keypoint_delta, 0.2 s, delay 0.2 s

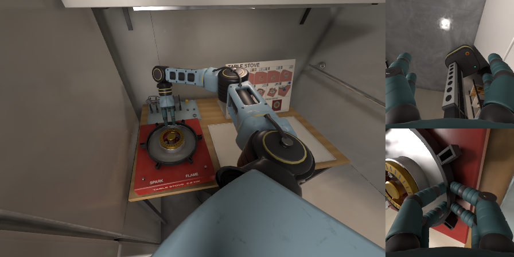R -111 453 455, 8 90 -43, -17 44 88, 0, tips 18 -8 130, 19 7 130, -19 7 129, -19 -8 131. L -376 262 -363, -1 100 -8, -28 8 96, 112, tips 19 66 131, 19 -66 131, -19 -66 131, -19 66 131. Base. Head -50 47. Camera 1395, 0 74 68, 100 0 0

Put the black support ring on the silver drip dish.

R500501500501497495500501503t500496500i500503500m500503500r500496500 L500500500500500500500500500 B500500500
